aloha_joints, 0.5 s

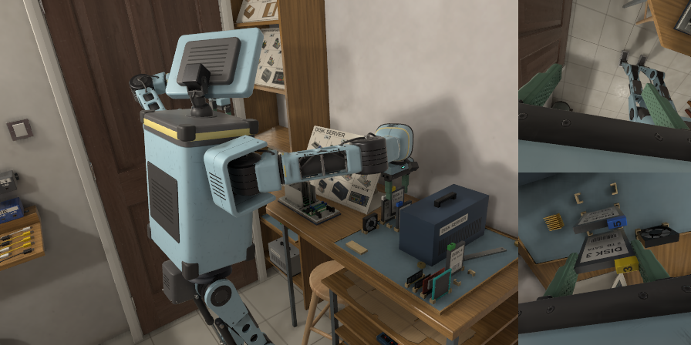R joints 103 36 -104 65 -83 80 -58, 581 -313 139, 0 0 -100, -100 8 0, 70. L joints 13 118 11 119 121 -88 31, 312 410 348, 0 0 -100, 0 -100 0, 110. Torso joints 507. Base. Camera -476 -1079 791, 50 78 -39, 81 -57 -12
[0.231, 2.052, 0.191, 2.079, 2.108, -1.540, 0.534, 1.00, 1.796, 0.632, -1.815, 1.126, -1.441, 1.400, -1.014, 0.63, 0.507, 0.000, 0.000, 0.000]

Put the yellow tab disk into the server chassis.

[0.231, 2.051, 0.190, 2.079, 2.107, -1.540, 0.533, 1.00, 1.933, 0.621, -1.763, 1.186, -1.399, 1.556, -0.942, 0.54, 0.508, 0.000, 0.000, 0.000]
